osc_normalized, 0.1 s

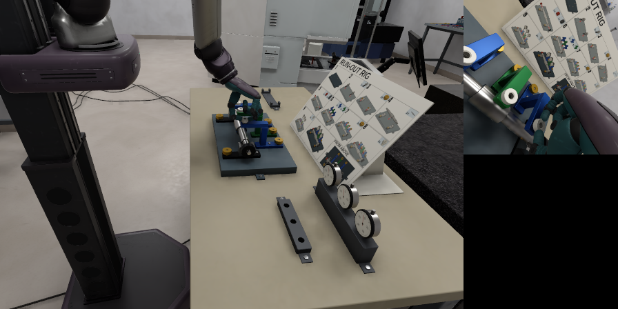R 450 -47 975, -6 -29 -96, 100 -9 -4, 6, tips 18 31 106, 18 62 108, 6 43 65, -9 40 59, -20 38 54. Base. Camera 240 -740 1331, 20 81 -55, 98 -22 4

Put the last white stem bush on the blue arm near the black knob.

[0.000, 0.000, -0.003, 0.000, 0.000, 0.000, 1.00, 0.000, 0.000, 0.000, 0.000, 0.000, 0.000, 0.000, 0.000, 0.000, 0.000, 0.000, 0.000, 0.000, 0.000, 0.000, 0.000, 0.000, 0.000]
